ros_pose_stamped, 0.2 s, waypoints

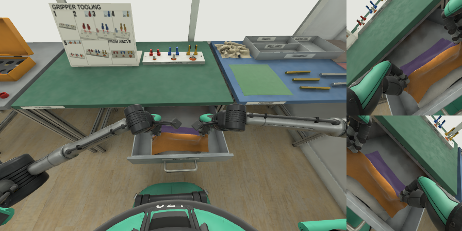R 371 -153 774, -22 0 -98, 96 16 -21, 0, tips 14 46 125, 24 52 126, 4 55 125, -13 47 122, -28 48 109. L 376 51 782, -21 0 -98, -97 13 21, 0, tips 14 -48 121, 22 -51 126, 4 -53 125, -13 -47 121, -27 -49 109. Base. Head -3 46. Camera 149 -4 1248, 57 -3 -82, -5 -100 1
right_pose: {position: {x: 0.3713, y: -0.1533, z: 0.7737}, orientation: {x: -0.642, y: -0.759, z: 0.071, w: 0.082}}
right_gripper: {position: 0.0000}
right_thumb: {thumb_x: 0.0143, thumb_y: 0.0464, thumb_z: 0.1245}
right_index: {index_x: 0.0239, index_y: 0.0522, index_z: 0.1263}
right_middle: {middle_x: 0.0042, middle_y: 0.0553, middle_z: 0.1245}
right_ring: {ring_x: -0.0129, ring_y: 0.0473, ring_z: 0.1216}
right_little: {little_x: -0.0275, little_y: 0.0485, little_z: 0.1087}
left_pose: {position: {x: 0.3757, y: 0.0512, z: 0.7818}, orientation: {x: 0.654, y: -0.749, z: -0.069, w: 0.078}}
left_gripper: {position: 0.0000}
left_thumb: {thumb_x: 0.0142, thumb_y: -0.0484, thumb_z: 0.1207}
left_index: {index_x: 0.0222, index_y: -0.0510, index_z: 0.1256}
left_middle: {middle_x: 0.0045, middle_y: -0.0530, middle_z: 0.1255}
left_ring: {ring_x: -0.0127, ring_y: -0.0470, ring_z: 0.1214}
left_little: {little_x: -0.0274, little_y: -0.0487, little_z: 0.1090}
base: {forward: 0.0000, left: 0.0000, turn_left: 0.000}
head: {pan: -0.050, tilt: 0.799}

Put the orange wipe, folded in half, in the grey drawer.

right_pose: {position: {x: 0.3782, y: -0.1535, z: 0.7673}, orientation: {x: -0.643, y: -0.761, z: 0.055, w: 0.067}}
right_gripper: {position: 0.0005}
right_thumb: {thumb_x: 0.0184, thumb_y: 0.0758, thumb_z: 0.1101}
right_index: {index_x: 0.0184, index_y: 0.0316, index_z: 0.1175}
right_middle: {middle_x: 0.0040, middle_y: 0.0493, middle_z: 0.1217}
right_ring: {ring_x: -0.0129, ring_y: 0.0472, ring_z: 0.1216}
right_little: {little_x: -0.0274, little_y: 0.0485, little_z: 0.1087}
left_pose: {position: {x: 0.3836, y: 0.0508, z: 0.7754}, orientation: {x: 0.655, y: -0.751, z: -0.054, w: 0.062}}
left_thumb: {thumb_x: 0.0187, thumb_y: -0.0649, thumb_z: 0.1120}
left_index: {index_x: 0.0196, index_y: -0.0355, index_z: 0.1185}
left_middle: {middle_x: 0.0049, middle_y: -0.0447, middle_z: 0.1211}
left_ring: {ring_x: -0.0127, ring_y: -0.0478, ring_z: 0.1215}
left_little: {little_x: -0.0273, little_y: -0.0490, little_z: 0.1089}
base: {forward: 0.0000, left: -0.0001, turn_left: 0.000}
